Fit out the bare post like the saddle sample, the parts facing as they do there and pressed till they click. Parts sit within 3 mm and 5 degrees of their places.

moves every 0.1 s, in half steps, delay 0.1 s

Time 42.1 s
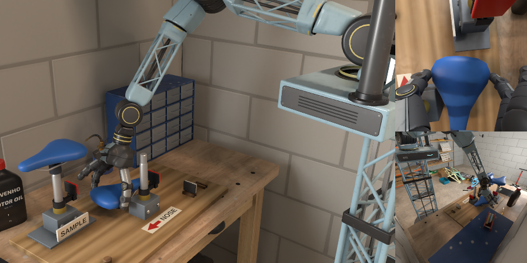C522 R433681548477595477426499567132t500420676i530624657m500576679r470625657e510521593

Rt500499500m500499500
Rt500513503i500497503m500477503r500497503
Rt500530503i500493506m500453500r500493506
Rt500543501i500493506m500436492r500493506
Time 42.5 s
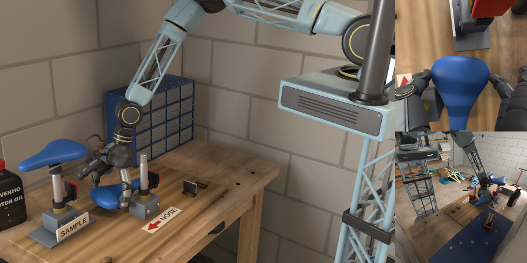C522 R433681548477595477426499567127t500422676i530623658m500572679r470624658e510521593

Ri500492506m500438492r500492506
Rt500545499i500492506m500436490r500492506
Ri500492506r500492506
Rt500544499i500492505r500492505
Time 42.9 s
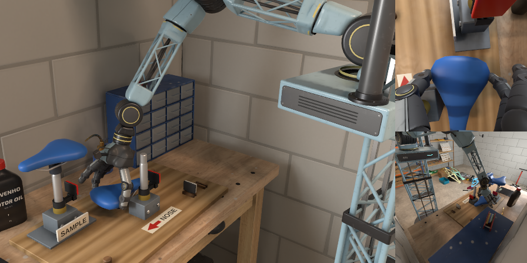C522 R433681548477595477426499567125t500424677i530614666m500571679r470614666e510521593

Ri500492505m500435490r500492505
R501496502i500492505r500492505
R500482504i500492505r500492505e508488510
R495464510i500493504e513482519
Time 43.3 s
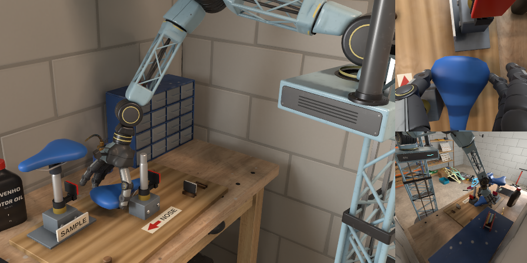C522 R433680549477595477426499567125t500424676i530603673m500571679r470603673e510521593

R488442526500492500500
R485424540500482500500
R487414550500466500500
R492410548500454500500i500498500
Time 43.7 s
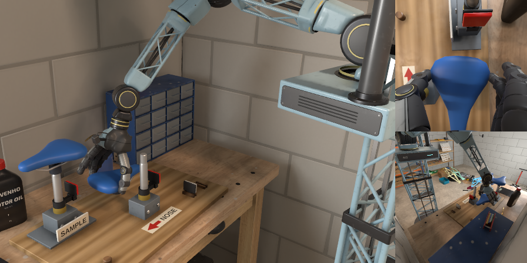C522 R430668554479595475420498560125t500424676i530599675m500571679r470600675e515517600

R499414543499446498500
R503420535499442498500i500498501
R509424529499440498500
R511420524500436500500e522510530
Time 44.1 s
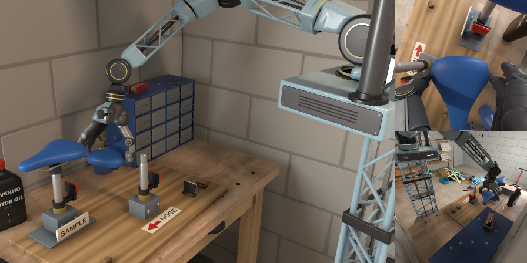C522 R430651563491595469403498524125t500424676i530597676m500571679r470600675e525518615

R518418519500434500500i500498501
R525418514499430498500
R530420506501428497500
R533422498501426497500e499480492
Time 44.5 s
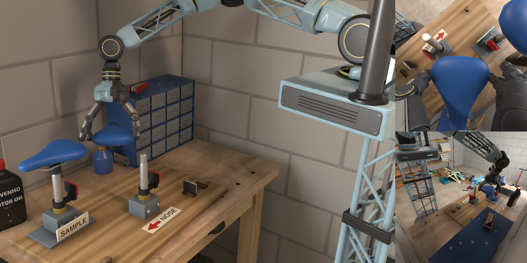C522 R435634567506594468403498474125t500424676i530595676m500571679r470599675e530518620

R537428490501424497500e496482489
R541436483501424497500e492482484
R539446473501424497500e487480477
R536456465501422497500e483480472
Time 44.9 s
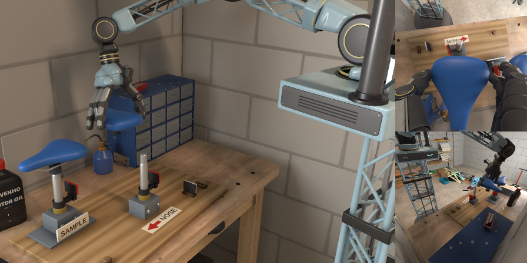C522 R443619565522595477432498427125t500424676i530595677m500571679r470599675e530513618

R534466460502422499500e480482469
R530476455502424499500e477486466
R522488451501424497500e470494460
R515496448501424497500e467500457
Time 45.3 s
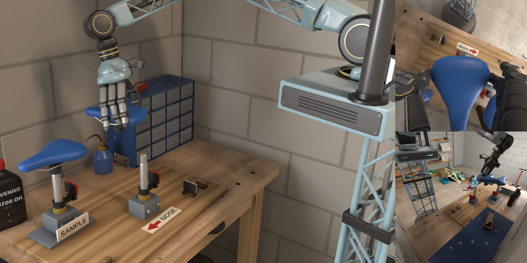C522 R450613557531595493482498402125t500424676i530595677m500571679r470599675e527509613

R508506446502424499500e466504455
R501512446502426499500e466508455
R494518449500426500500e465510453
R488524451500426500500e465514453
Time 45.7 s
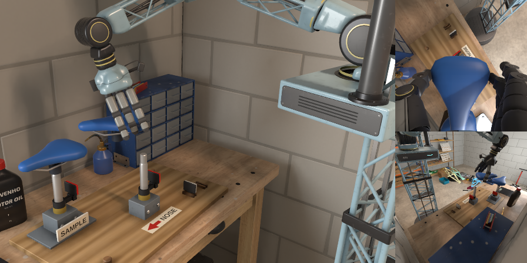C522 R451615545530594513544498410125t500424676i530595677m500571679r470599675e518511601

R481530454501430502500e466520455
R473532457501436502500e469522456
R475528467501452502500
R482520479501468502500
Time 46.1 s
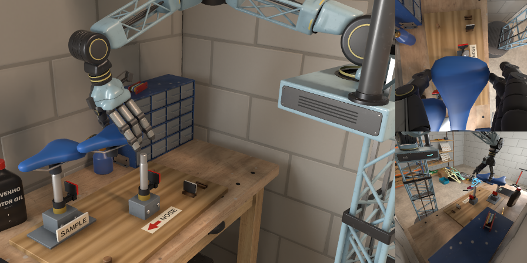C522 R446622537522594525578498437125t500424676i530595677m500571679r470599675e512515594

R490508491
R497500499498496501500
hold
hold
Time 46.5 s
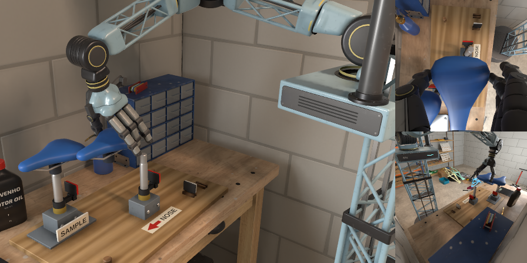C522 R444624535519594527584498445125t500424676i530595677m500571679r470599675e510516590

R502498499
hold
hold
R502496499
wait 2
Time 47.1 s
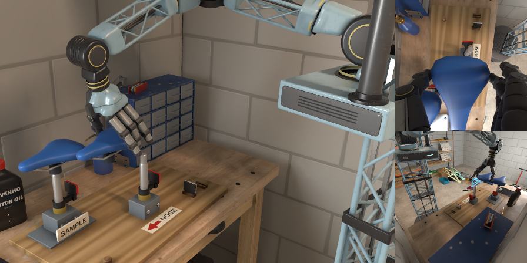C522 R444624535519595526584498445125t500424676i530595677m500571679r470599675e510516590

hold
R519498516
R535498532e523488538
R548496542e531484548
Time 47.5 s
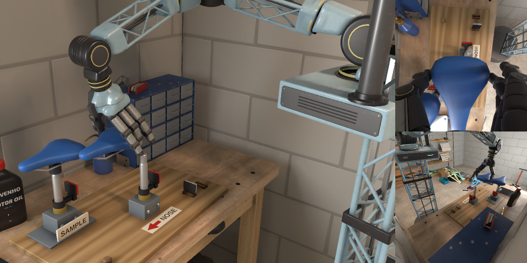C522 R448624538519594527584499445125t500424676i530595677m500571679r470599675e512515594

R550498543e533482549
R550498541498500501500e535482549
R548498542e537482548
R549498546e538482545
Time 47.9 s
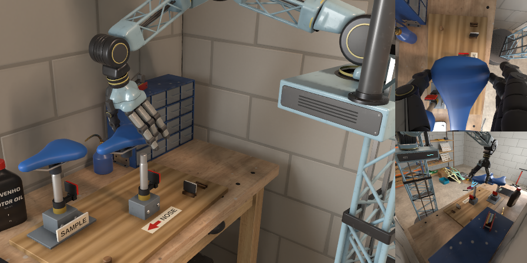C522 R458624547518595526584499445125t500424676i530595677m500571679r470599675e520511605

R548500544498500501500e538484544
R544506537498502501500e534490541
R534512528498502501500
R519516516
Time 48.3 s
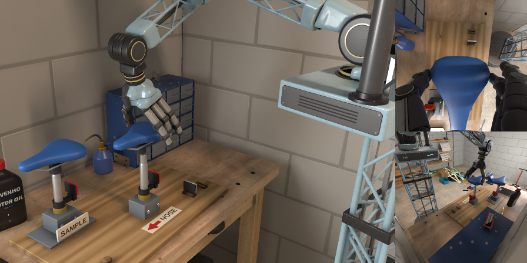C522 R467625555518595525583499445125t500424676i530595677m500571679r470599675e526509612

R506516504498500501500
R500516500
R500516500
R500516500
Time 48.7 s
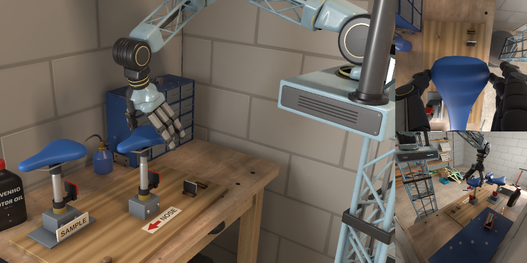C522 R468629556517595524583499445125t500424676i530595677m500571679r470599675e527510614

R502516499
R502510499
hold
hold
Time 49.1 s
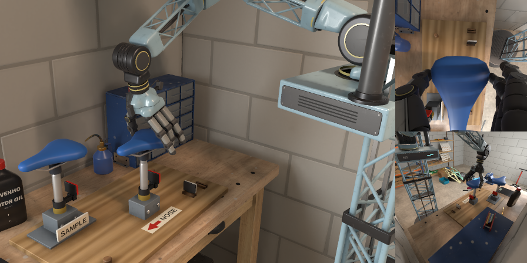C522 R468632556517595524583499445125t500423676i530595677m500571679r470599675e526511613

hold
R500504500e498510501
R500510500e496514501
R500514500e496514501
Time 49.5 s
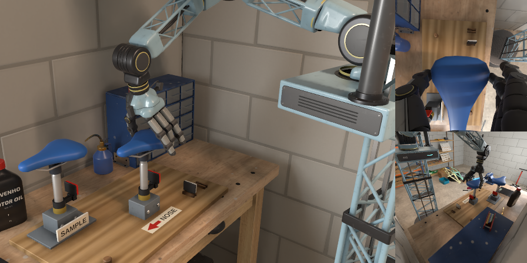C522 R468633556517595524583499445125t500423676i530595677m500571679r470599675e526512614

R499516498
R501520497
R501526497
R501528497
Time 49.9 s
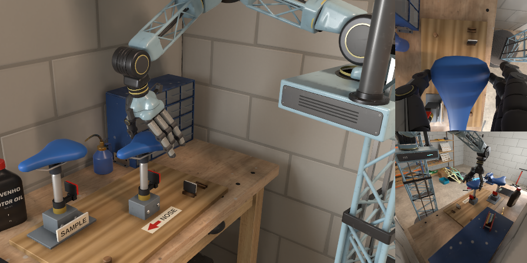C522 R468635556518595525583499445125t500423676i530595677m500571678r470599675e525514613

R499530496
R499532496
hold
hold
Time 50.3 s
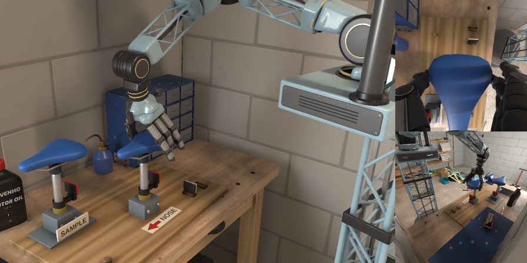C522 R467638555517595525583499445116t500427676i530595677m500566678r470599675e524516613

R504508500
hold
hold
R504516500
R504522500
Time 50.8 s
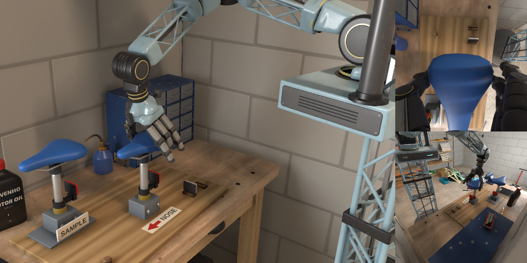C522 R467638555517595525583500445116t500427676i530595677m500566678r470599675e524516613

R504522500
Rm500445492
hold
hold
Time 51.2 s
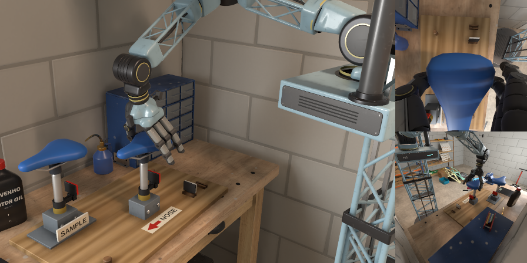C522 R467640555516595525583501445109t500429676i530595677m500561678r470599675e524516612

R506506504
R507500506
R507496506499500496500
R509492507e505504509
R509490507
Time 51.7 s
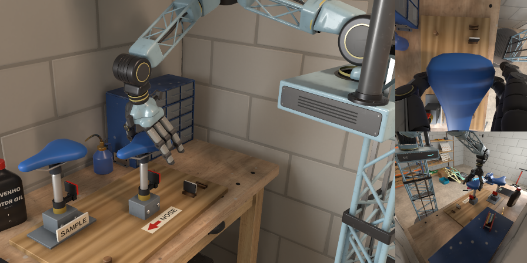C522 R467639555516595526583501445109t500429676i530595677m500561678r470599675e524516612

hold
hold
R503492503
R501492502
R501492502
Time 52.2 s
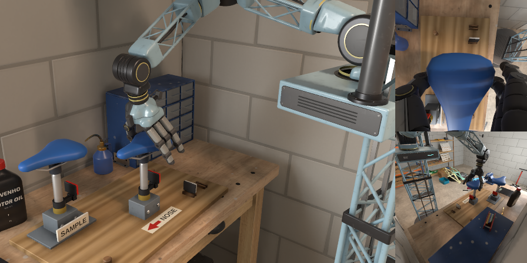C522 R467639555516595526583501445109t500429676i530595677m500561678r470599675e524516612

R501492502
hold
hold
R501496504t500528501m500458496
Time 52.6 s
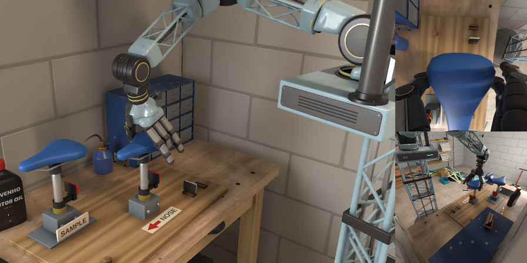C522 R467639555516595526583501445109t500429676i530595677m500562678r470599675e524516612

R501498502t500509501m500485501
R501500502t500499500m500500501
hold
Rm500499500
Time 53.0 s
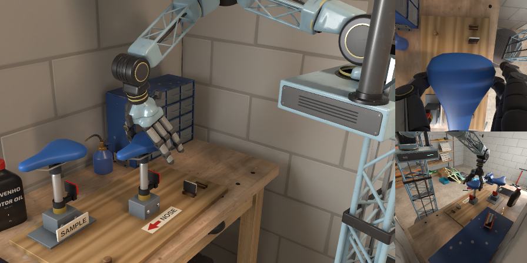C522 R467639555516595525583500445113t500428676i530595677m500564678r470599675e523516612

Rt500500501m500498500
Rt500498501m500500501
Rt500491501i500510495m500506500r500508495
Rt500484500i500517491m500515500r500514491
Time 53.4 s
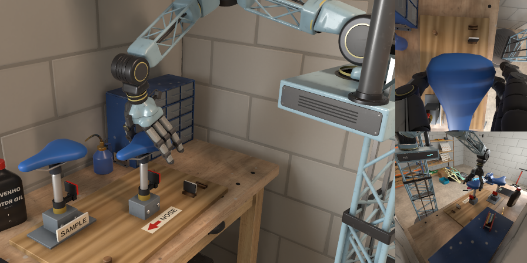C522 R467639555517595525583500444121t500424676i530596676m500568679r470601674e524517612

Ri500522486m500519499r500519487
Ri500518487m500512499r500515489
Rt500498500i500512491m500503500r500511491
R500496500t500501500i500508493m500499500r500507494
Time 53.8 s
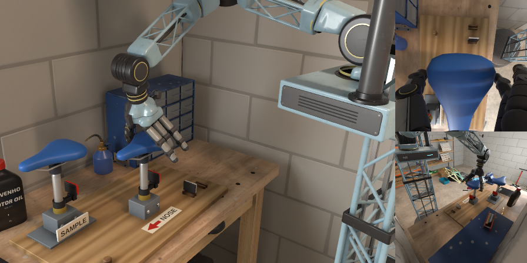C522 R467639555517595525583499445151t500411676i530618662m500584678r470619662e524517612

R500482500t500502500
R502468499t500503500
R502460499t500503500i500503497e510478503
R502458499t500501500i500505495m500499500r500501499e510480505
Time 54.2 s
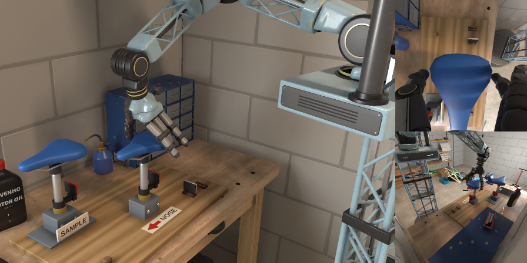C522 R467635555517595525583500445147t500413676i530619662m500583678r470624658e524514612

R499458498t500503500m500495500e509478501
R496458495t500506500m500492500e507474495
R493466486t500510500m500490500e498482488
R487476477t500510499m500490499e489492483
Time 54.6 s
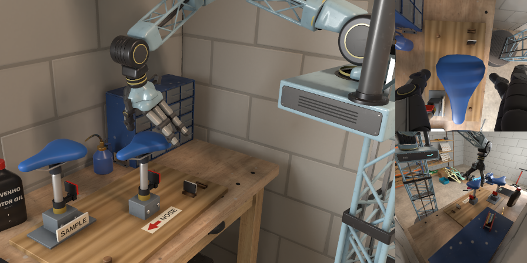C522 R466626554517595525583499445135t500418677i530619662m500576679r470624657e526509613

R485490471t500508499m500490499e483500478
R485500471t500507500m500489500e482508479
R491502482t500506500m500489500
Rt500507500m500489501
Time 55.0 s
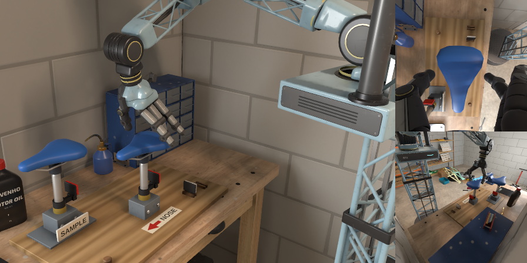C522 R463624548517595525583499445113t500428676i530619662m500563678r470625657e523509609

Rt500509500m500489500
Rt500509500m500489500
Rt500509500m500488500
Rt500509500m500488500
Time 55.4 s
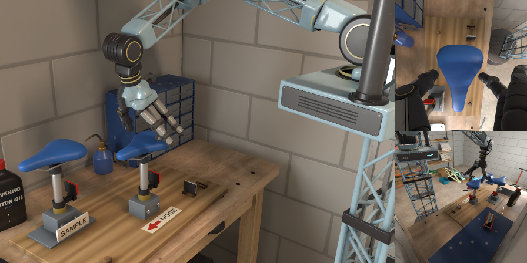C522 R463624548517595525583499445090t500437676i530619662m500550678r470625657e523509608

Rt500509500m500488500
Rt500509500m500488500
Rt500509500m500488500
Rt500510500m500488500
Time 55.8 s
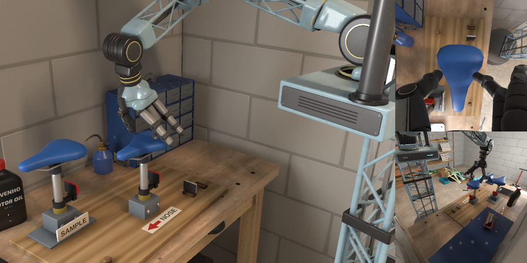C522 R463624548517595525583499445066t500446676i530619662m500536678r470625657e523509608

Rt500511500m500495500
Rt500512500m500495500
Rt500512500m500498500
Rt500512500
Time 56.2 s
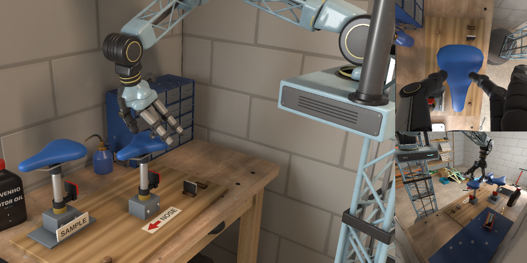C522 R463624548517595525583499445046t500458676i530619662m500527678r470625657e523509608

Rt500512500
Rt500508498i500504496m500487496r500498502
Rt500502500i500506495m500499500r500501500
Rt500502500
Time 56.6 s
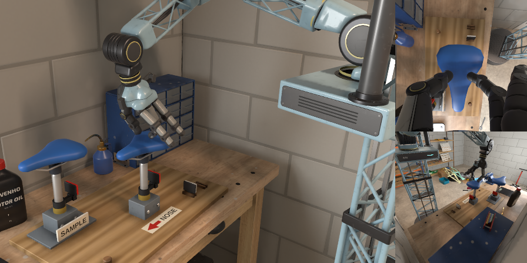C522 R463624548517595525583499445026t500470676i530619662m500519676r470624657e523509608

Rt500502501i500504497m500506502
Rt500502500i500503497
hold
Rm500501500
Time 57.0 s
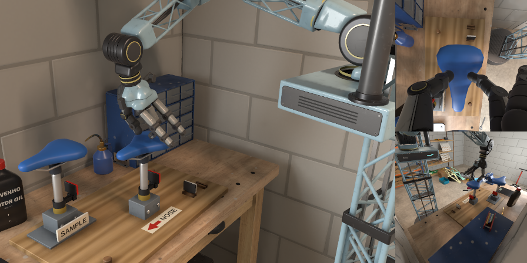C522 R463624548517595525583499445031t500471676i530624658m500525678r470623658e523509608

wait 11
R500500500
hold
hold
R500508500
R500516500
R500520500
